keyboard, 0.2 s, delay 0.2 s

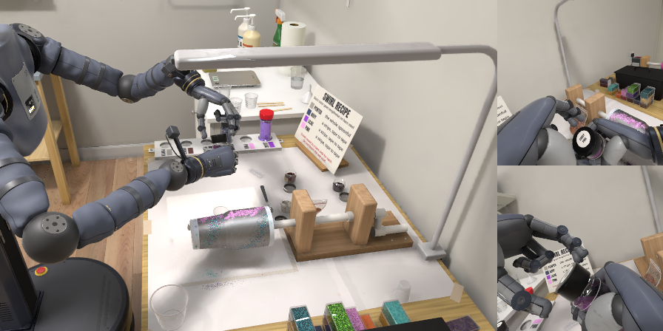R -46 619 992, 10 41 90, 97 -26 1, 0, tips 16 41 120, 21 49 123, 4 43 120, -13 48 122, -30 52 109. L -64 551 976, 13 83 -54, -95 26 18, 63, tips 15 -8 124, 24 -86 126, 6 -86 126, -10 -40 66, -22 -39 59. Base. Camera 811, 2 56 83, 100 -3 0

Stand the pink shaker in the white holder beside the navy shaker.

R> thumb 0 -1 1 index 0 1 0 little 0 -1 0 L> f2 s1 x1
